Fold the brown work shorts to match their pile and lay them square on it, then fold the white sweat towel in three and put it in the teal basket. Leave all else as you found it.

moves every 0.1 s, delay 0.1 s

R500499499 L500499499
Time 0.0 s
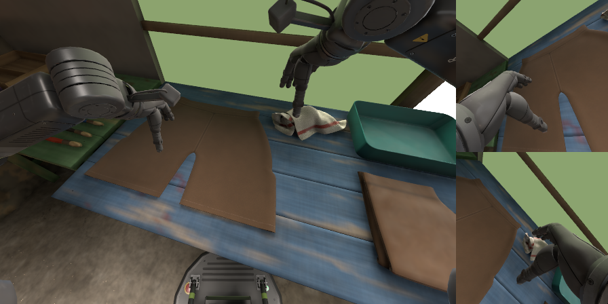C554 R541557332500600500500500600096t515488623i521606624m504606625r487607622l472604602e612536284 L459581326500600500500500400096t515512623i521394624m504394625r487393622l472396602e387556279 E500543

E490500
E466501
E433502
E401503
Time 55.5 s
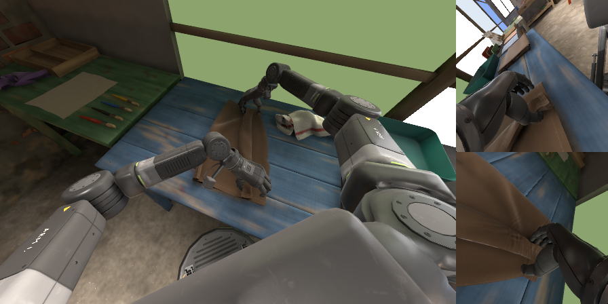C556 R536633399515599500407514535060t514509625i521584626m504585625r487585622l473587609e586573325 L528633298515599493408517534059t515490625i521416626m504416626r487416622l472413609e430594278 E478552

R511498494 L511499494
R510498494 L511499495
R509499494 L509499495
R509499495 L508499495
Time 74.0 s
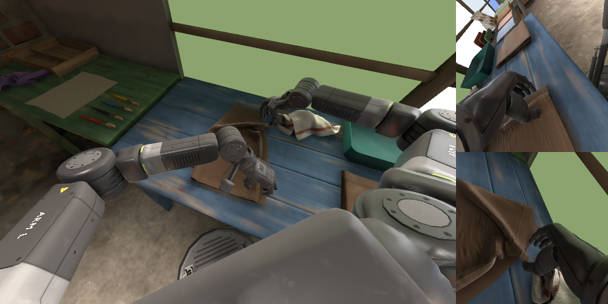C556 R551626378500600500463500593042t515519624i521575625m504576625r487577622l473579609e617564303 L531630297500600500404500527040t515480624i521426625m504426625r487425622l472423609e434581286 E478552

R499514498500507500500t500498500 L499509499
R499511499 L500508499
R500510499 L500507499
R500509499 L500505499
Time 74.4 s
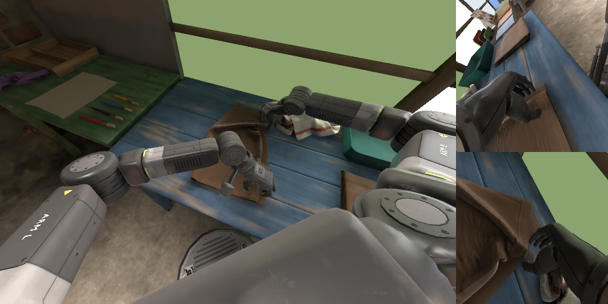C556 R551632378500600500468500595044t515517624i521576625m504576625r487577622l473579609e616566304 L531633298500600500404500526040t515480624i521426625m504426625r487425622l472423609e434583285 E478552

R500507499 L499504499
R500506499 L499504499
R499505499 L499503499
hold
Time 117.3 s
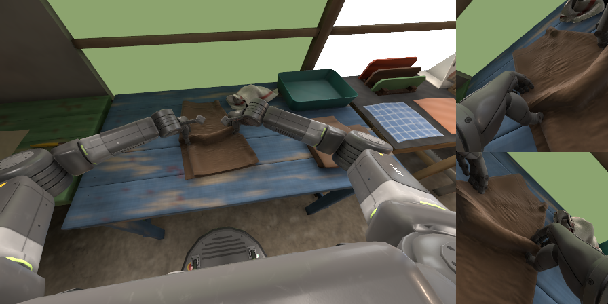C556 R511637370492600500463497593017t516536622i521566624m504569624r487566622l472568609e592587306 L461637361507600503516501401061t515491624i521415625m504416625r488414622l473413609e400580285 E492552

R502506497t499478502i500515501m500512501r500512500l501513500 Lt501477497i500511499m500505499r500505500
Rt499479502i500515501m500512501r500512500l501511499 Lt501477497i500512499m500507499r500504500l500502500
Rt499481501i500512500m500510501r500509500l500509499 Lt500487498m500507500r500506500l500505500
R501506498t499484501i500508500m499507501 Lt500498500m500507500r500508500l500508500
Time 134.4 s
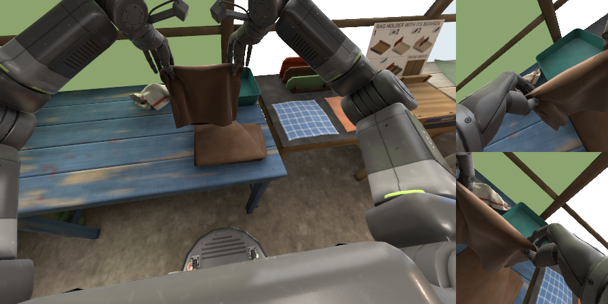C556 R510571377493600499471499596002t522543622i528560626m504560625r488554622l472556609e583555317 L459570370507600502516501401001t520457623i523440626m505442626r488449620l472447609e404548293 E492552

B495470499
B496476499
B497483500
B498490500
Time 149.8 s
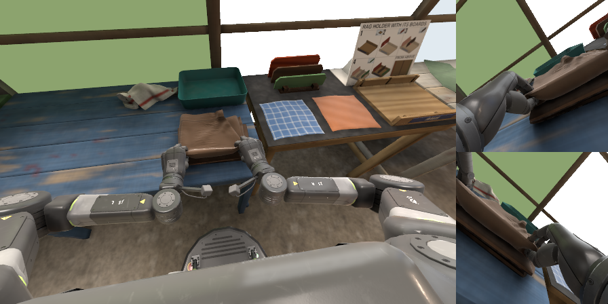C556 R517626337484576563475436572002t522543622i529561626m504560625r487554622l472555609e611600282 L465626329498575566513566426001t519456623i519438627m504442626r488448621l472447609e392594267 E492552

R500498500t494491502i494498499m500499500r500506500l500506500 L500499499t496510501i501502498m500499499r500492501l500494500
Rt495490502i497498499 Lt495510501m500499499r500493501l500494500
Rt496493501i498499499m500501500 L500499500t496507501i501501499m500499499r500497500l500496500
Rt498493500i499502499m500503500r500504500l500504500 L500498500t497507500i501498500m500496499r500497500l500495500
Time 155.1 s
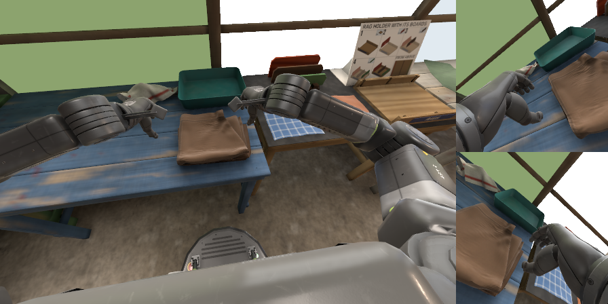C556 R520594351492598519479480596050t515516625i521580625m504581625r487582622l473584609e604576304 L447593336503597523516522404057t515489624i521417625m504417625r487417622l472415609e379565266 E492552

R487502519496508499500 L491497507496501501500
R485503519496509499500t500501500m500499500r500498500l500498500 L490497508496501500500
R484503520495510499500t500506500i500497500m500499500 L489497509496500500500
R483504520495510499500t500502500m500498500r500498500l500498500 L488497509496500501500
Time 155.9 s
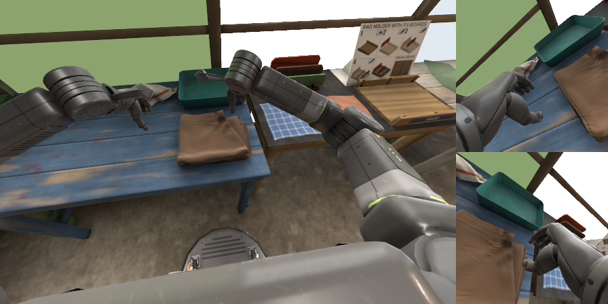C556 R507599368499600505506495600035t516524623i521573625m504576625r487577621l473578609e577575316 L437592344501599511514511402057t515489624i521417625m504417625r487417622l472415609e378561266 E492552

R485510515498505499500t499495501i500501501m500498501r500498500 L490497509496500501500
R487513512t500499500m500499500r500497500l500498500 L491497508496500501500
R488515510500501500500t500497500i500500501m500498500r500498500 L492497507497500501500
R489518508t500501500i500498500r500498500l500498500 L493497506497500501500
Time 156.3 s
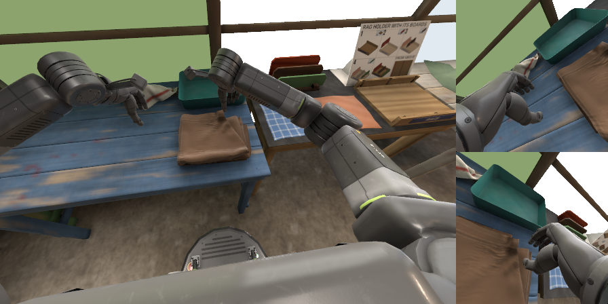C556 R502603373500600501512499599037t515522624i521574626m504575626r487574621l473576609e570575317 L433591347501600506514506401057t515489624i521417625m504417625r487417622l472415609e379560267 E492552

R489518507t500506499i500496499m500498499 L493498505497500500500
R491518506t500499500i500498499m500499500r500498500l500498500 L494498505497500500500
R492517506t500504500i500496500m500498500r500499500 L494498505
R494513504t500498500i500501500 L497498504499501501500
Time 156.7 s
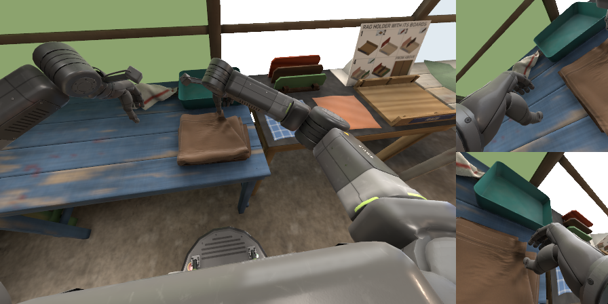C556 R497611377501600501513499599033t515524624i521570625m504573625r487572621l473574609e563578317 L430591350501600501514501401057t515489624i521417625m504417625r487417622l472415609e380560268 E492552

Rt500502500i500499500m500499500 L499498502
R500500500t500498500i500502500
hold
hold
hold
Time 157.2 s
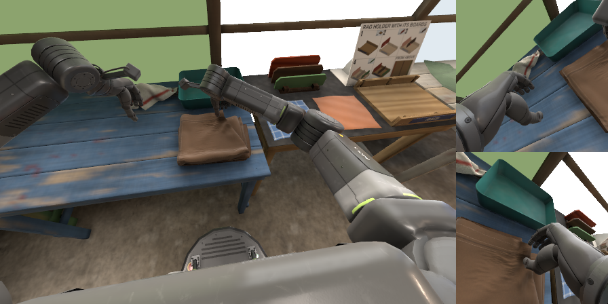C556 R495614378500600501513499599033t515523624i521571625m504571625r487572621l473574609e562579317 L429591351500600500513500401057t515489624i521417625m504417625r487417622l472415609e380560269 E492552

hold
R502498499 L502498498
hold
L502498499
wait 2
R501500499
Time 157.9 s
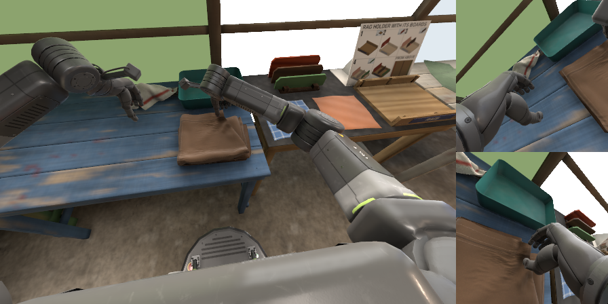C556 R495614378500600501513499599033t515523624i521571625m504571625r487572621l473574609e562579317 L429590351500600500513500401057t515489624i521417625m504417625r487417622l472415609e380560269 E492552

R501502499
R501504499
R501505499
R500505499
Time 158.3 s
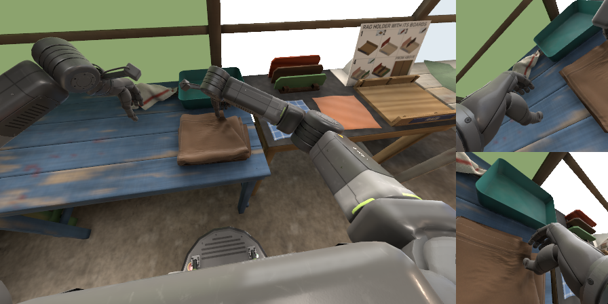C556 R495615378500600501513499599033t515523624i521571625m504571625r487572621l473574609e563579316 L429590351500600500513500401057t515489624i521417625m504417625r487417622l472415609e380560269 E492552

R500505499
R501505499
R501506499
R501506499
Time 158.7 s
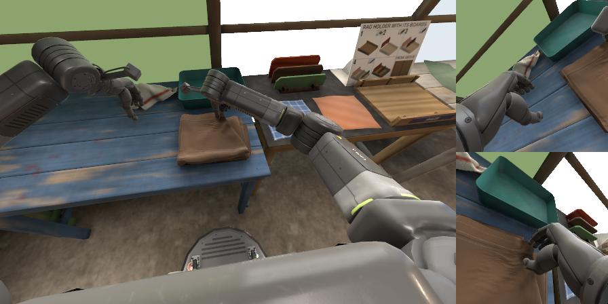C556 R495618378500600501513499599033t515523624i521571625m504571625r487572621l473574609e562581316 L429590351500600500513500401057t515489624i521417625m504417625r487417622l472415609e380560269 E492552

R500505499
R500504499
R501505499
R501505499
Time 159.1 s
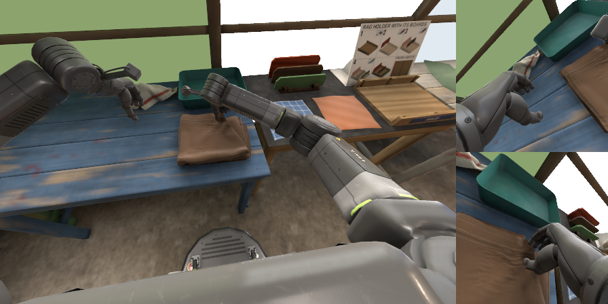C556 R495621378500600501513499599033t515523624i521571625m504571625r487572621l473574609e562582315 L429590351500600500513500401057t515489624i521417625m504417625r487417622l472415609e380560269 E492552

R501505499
R501505499e500499500
R501505499
R501505500 L501499499
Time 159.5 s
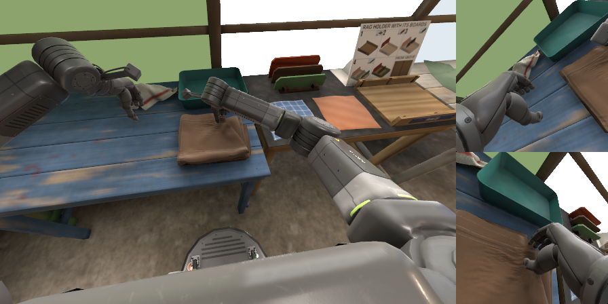C556 R495623378500600501513499599033t515523624i521571625m504571625r487572621l473574609e562583315 L429591351500600500513500401057t515489624i521417625m504417625r487417622l472415609e380560269 E492552

R501505499
R500505499
R500505499
R500505499
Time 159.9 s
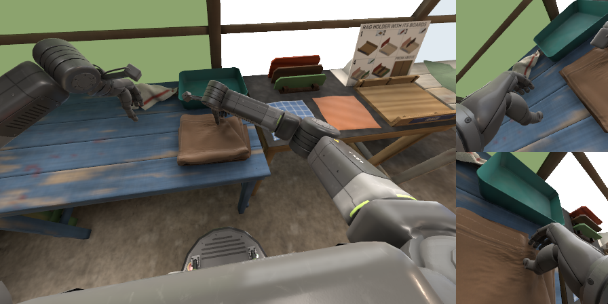C556 R495626378500600501513499599033t515523624i521571625m504571625r487572621l473574609e562584315 L429591351500600500513500401057t515489624i521417625m504417625r487417622l472415609e380560269 E492552

R501505499
R501505499
R501506499
R501499499t500499501
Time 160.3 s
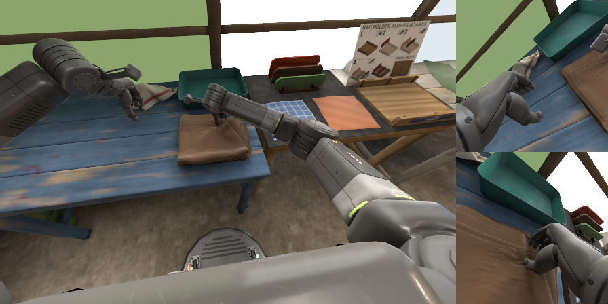C556 R495628378500600502513498599033t515523624i521571625m504571625r487572621l473574609e562585315 L429591351500600500513500401057t515489624i521417625m504417625r487417622l472415609e380560269 E492552

hold
hold
hold
hold
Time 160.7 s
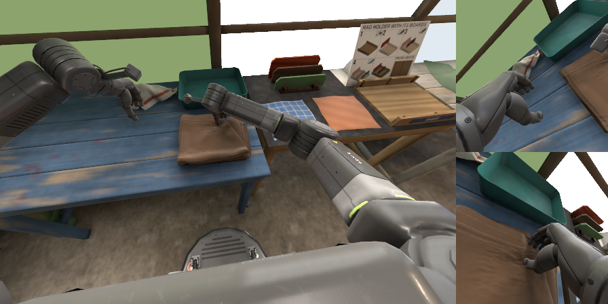C556 R495627378500600501513499599033t515523625i521571625m504571625r487572621l473574609e562585315 L429591351500600500513500401057t515489624i521417625m504417625r487417622l472415609e380560269 E492552

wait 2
R502500500t501497500i500502500m500501500r500502500l500502500
R502499502t501495500i500503500m500502500
R502499503t500494500i500504500m500503500r500503500l500503500
Rt500495500i500504501
R501500502t500495500i500505501m500503500r500502500l500503500
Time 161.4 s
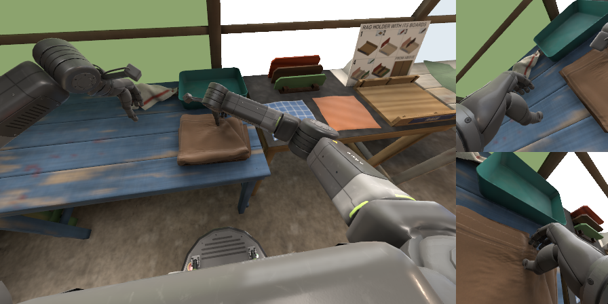C556 R495627379500600501513499599039t515519624i521573625m504574625r487574621l472576609e562584315 L429591351500600500513500401057t515489624i521417625m504417625r487417622l472415609e380560269 E492552

R502500502t500495499i500506500r500502500
R502499502t500494500i501507500m500503500r500503500l500503500
R502499502t500495500i501507500
R501499502t500495500i500507500m500503500r500503500l500503500
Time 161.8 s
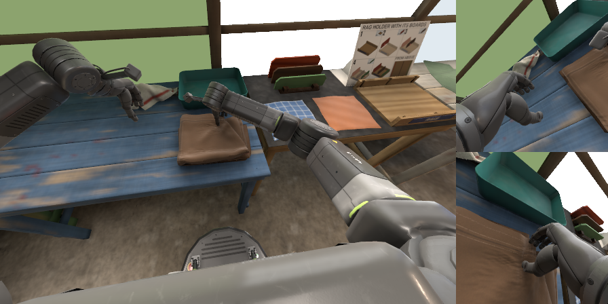C556 R495627380500600501513499599046t515516624i521576625m504576625r487577621l472579609e561584315 L429591351500600500513500401057t515489624i521417625m504417625r487417622l472415609e380560269 E492552

Rt500495500i500506500m500503500r500504500l500503500
R501499501i500504500m500503500r500503500
Rt500495500i500501500m500503500r500503500l500503500
Ri500498500
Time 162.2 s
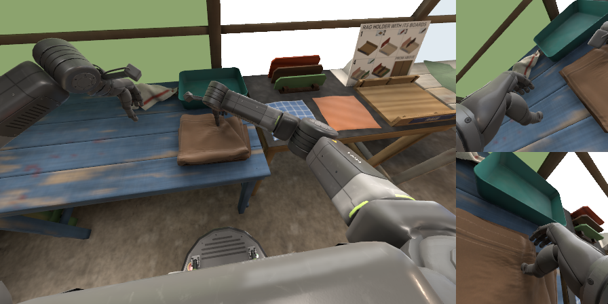C556 R495627380500600501513499599056t515511624i521584625m504580625r487581621l472582609e561584315 L429591351500600500513500401057t515489624i521417625m504417625r487417622l472415609e380560269 E492552

R501499500i500498500m500502500r500502500l500502500
R501498500
R501497500
R501495499t499500500
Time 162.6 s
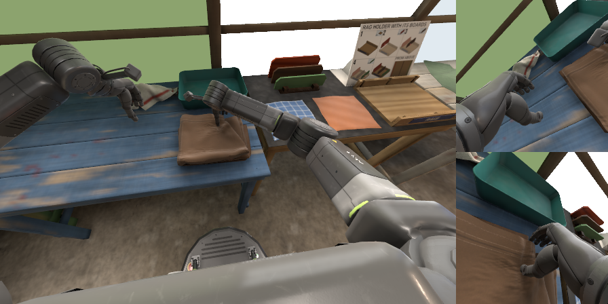C556 R495627381500600501513499599060t515508624i521583625m504582625r487583621l472585609e561584315 L429591351500600500513500401057t515489624i521417625m504417625r487417622l472415609e380560269 E492552

R501492499
R501489499t500502501
R501487499t500503500
R501486499
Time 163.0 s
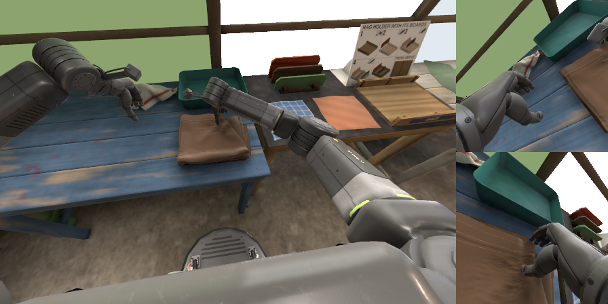C556 R495624381500600501513499599059t515509624i521583625m504583625r487583621l472585609e561583315 L429591351500600500513500401057t515489624i521417625m504417625r487417622l472415609e380560269 E492552

R501485498
R499483496
R498481494
R497479492
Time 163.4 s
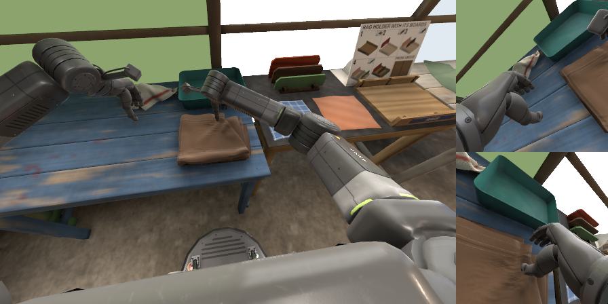C556 R495618380500600501513498599057t515511624i521583625m504583625r487583621l472585609e561581316 L429591351500600500513500401057t515489624i521417625m504417625r487417622l472415609e380560269 E492552

R497477490
R495474489e498488504
R494472488e497486504
R494471487
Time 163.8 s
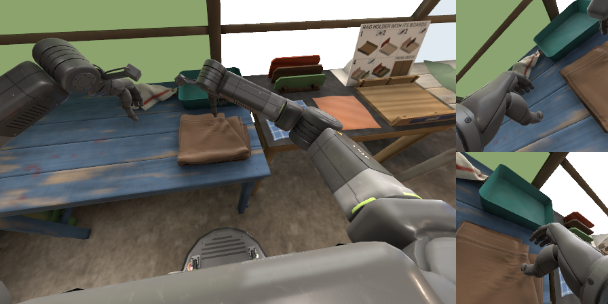C556 R493608376500600502513498599057t515511624i521583625m504583625r487583621l472585609e560576318 L429591351500600500513500401057t515489624i521417625m504417625r487417622l472415609e380560269 E492552

R495471486
R497481490
hold
R501498499
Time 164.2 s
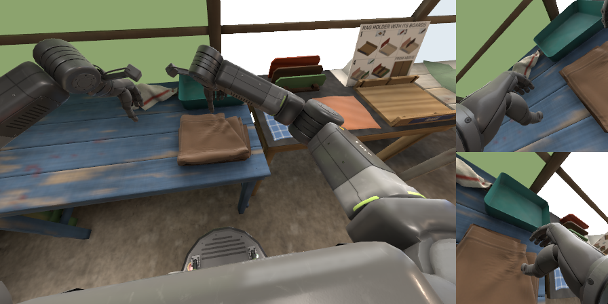C556 R491600372500600502513498599057t515511624i521583625m504583625r487583621l472585609e559573319 L429591351500600500513500401057t515489624i521417625m504417625r487417622l472415609e380560269 E492552

hold
hold
B501502500
B503509500
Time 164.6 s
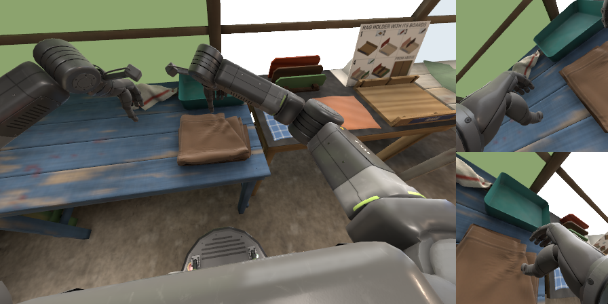C556 R491600372500600501513499599057t515511624i521583625m504583625r487583621l472585609e559573319 L429591351500600500513500401057t515489624i521417625m504417625r487417622l472415609e380560269 E492552

B507518500
B511528499
B514537499
B517544500
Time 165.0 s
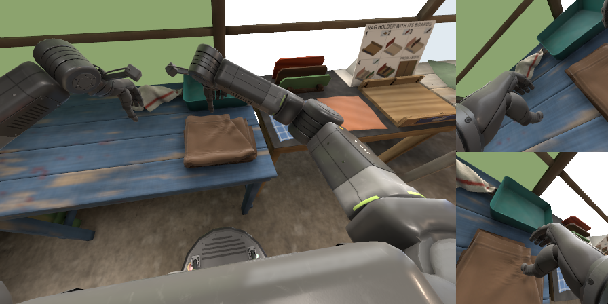C556 R490600372500600501513499599057t515511624i521583625m504583625r487583621l472585609e558573319 L429591351500600500513500401057t515489624i521417625m504417625r487417622l472415609e379560269 E492552

B520550500
B522555499
B523559499
B523559499
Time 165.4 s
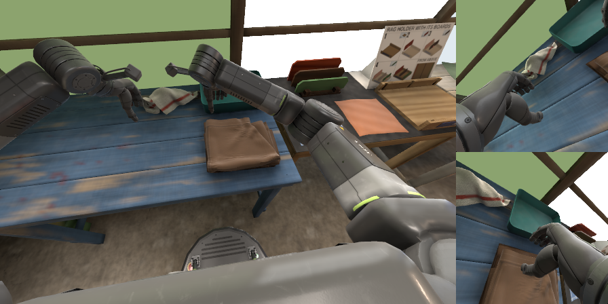C556 R491600372500600501513499599057t515511624i521583625m504583625r487583621l472585609e562573318 L429591351500600500513500401057t515489624i521417625m504417625r487417622l472415609e383560268 E492552

B523560499
B522558499
B522556500
B520551500
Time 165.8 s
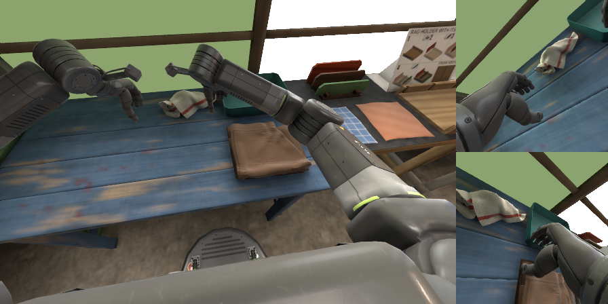C556 R491600372500600501513499599057t515511624i521583625m504583625r487583621l472585609e560573319 L429591351500600500513500401057t515489624i521417625m504417625r487417622l472415609e381560269 E492552

B517545499
B515538499
B512530500
B508521500
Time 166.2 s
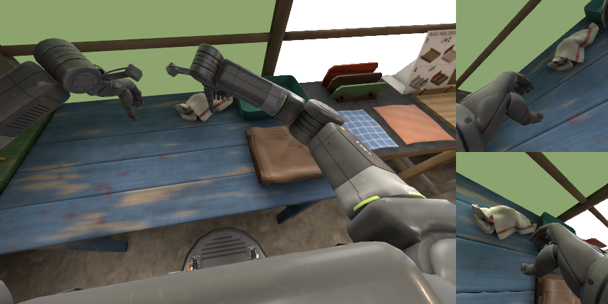C556 R492600372501600501513499599057t515511624i521583625m504583625r487583621l472585609e561573318 L430591350500600500513500401057t515489624i521417625m504417625r487417622l472415609e382560269 E492552

B504512500
hold
hold
hold
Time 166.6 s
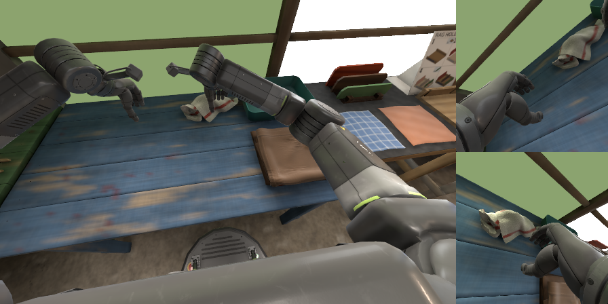C556 R492600372500600501513499599057t515511624i521583625m504583625r487583621l472585609e561573318 L430591350500600500513500401057t515489624i521417625m504417625r487417622l472415609e381560269 E492552

hold
hold
hold
hold
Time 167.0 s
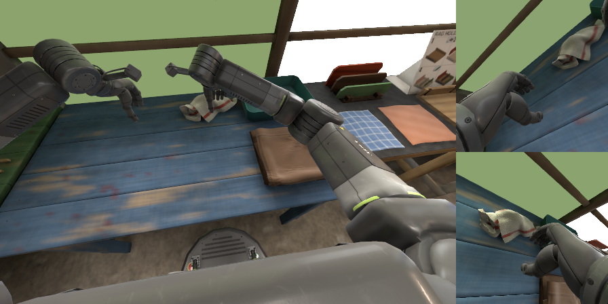C556 R491600372500600501513499599057t515511624i521583625m504583625r487583621l472585609e559573319 L429591351500600500513500401057t515489624i521417625m504417625r487417622l472415609e380560269 E492552

hold
hold
hold
hold
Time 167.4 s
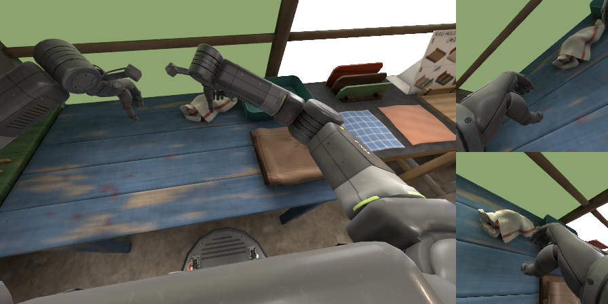C556 R491600372500600501513499599057t515511624i521583625m504583625r487583621l472585609e559573319 L429591351500600500513500401057t515489624i521417625m504417625r487417622l472415609e380560269 E492552

R501499499
R503499499 B500501500
R505499500 B500503500
R506499500 B500505500
R506498500 B500506500
R508498500 B500507500
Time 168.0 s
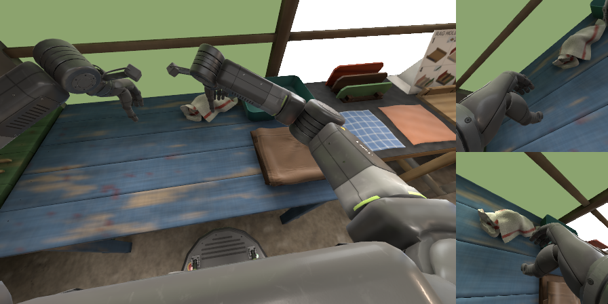C556 R492600372500600501513499599057t515511624i521583625m504583625r487583621l472585609e560573318 L429591351500600500513500401057t515489624i521417625m504417625r487417622l472415609e380560269 E492552

R510499500 B500509500
R512499500 B500510500
R513499501 B500511500
R514499501 B500512500
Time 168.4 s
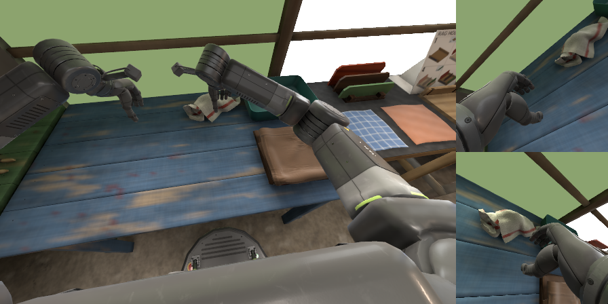C556 R495600373500600501513499599057t515511624i521583625m504583625r487583621l472585609e563574318 L429591351500600500513500401057t515489624i521417625m504417625r487417622l472415609e380560269 E492552

R515499501 B500513500
R516498501 B500514500
R517498502 B500515500
R518499502 B500516500
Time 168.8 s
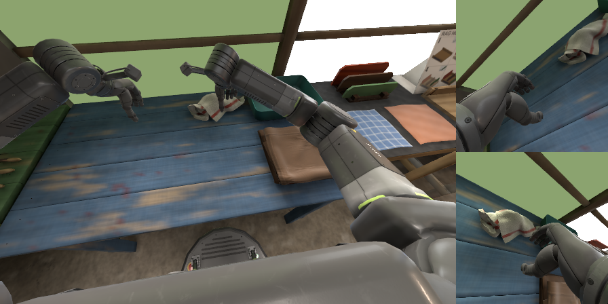C556 R501600374500600501513499599057t515511624i521583625m504583625r487583621l472585609e568574318 L429591351500600500513500401057t515489624i521417625m504417625r487417622l472415609e380560269 E492552

R518500502 B500516500
R518499501 B500516500
R519499501 B500517500
R519499502 B500517500
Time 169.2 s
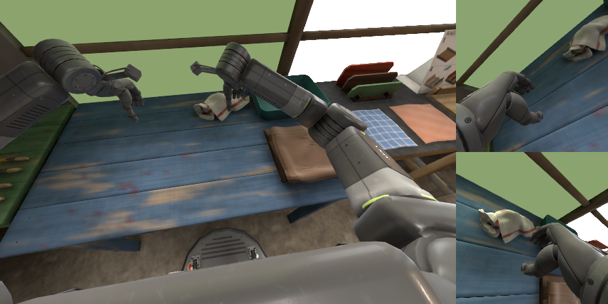C556 R509600375500600501513499599057t515511624i521583625m504583625r487583621l472585609e574575316 L429591351500600500513500401057t515489624i521417625m504417625r487417622l472415609e379560268 E492552

R518499502e516498497 B500516500
R518498501 B500516500
R520499501 B500516500
R518499501 B500515500
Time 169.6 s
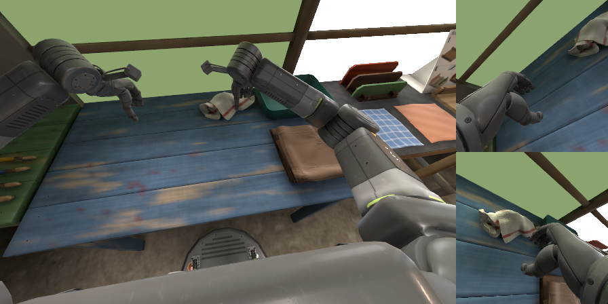C556 R515600376500600501513499599057t515511624i521583625m504583625r487583621l472585609e580574315 L429591351500600500513500401057t515489624i521417625m504417625r487417622l472415609e380560269 E492552

R516499501 B500514500
R516499502 B500514500
R515499502 B500513500
R513499501 B500512500
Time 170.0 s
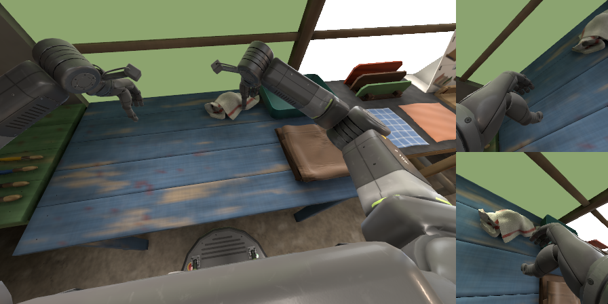C556 R522600376500600501513499599057t515511624i521583625m504583625r487583621l472585609e585575314 L429591351500600500513500401057t515489624i521417625m504417625r487417622l472415609e380560269 E492552

R512499500 B500511500
R511499500 B500509500
R510499500 B500508500
R509499500 B500506500
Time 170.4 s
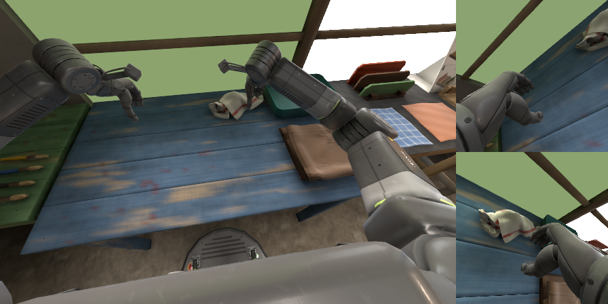C556 R526600377500600501513499599057t515511624i521583625m504583625r487583621l472585609e589575312 L429591351500600500513500401057t515489624i521417625m504417625r487417622l472415609e380560269 E492552

R506499500 B500505499
R504499500 B500503500
R503499500 B500502500
hold
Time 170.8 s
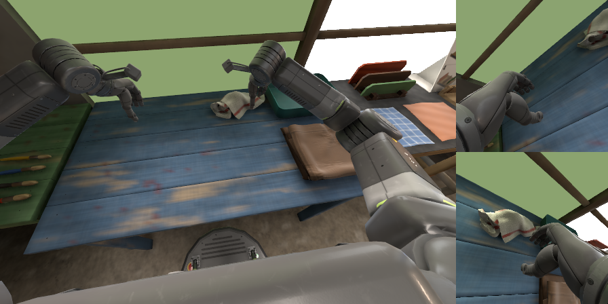C556 R529600377500600501513499599057t515511624i521583625m504583625r487583621l472585609e590575312 L429591351500600500513500401057t515489624i521417625m504417625r487417622l472415609e380560269 E492552

hold
hold
R499502504500502500500t500501500
R497505509500505500500r500499500l500499500
R495508513500506500500i500499500m500499500
